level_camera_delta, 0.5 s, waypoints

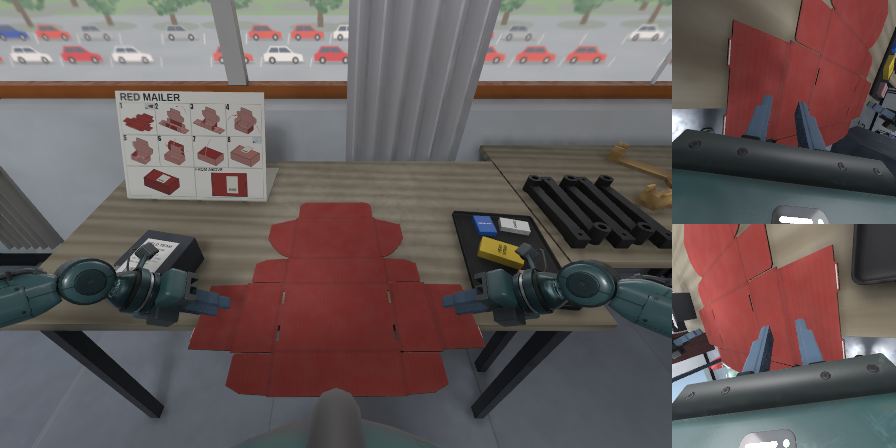R 227 489 324, -60 74 31, 78 62 3, 30. L -225 488 320, 60 74 29, 78 -62 -3, 30. Base. Head 0 41. Camera 534, 0 66 75, 100 0 0

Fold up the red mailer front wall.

R504516410495502571500 L499512411495498427500 B500500500 E499500
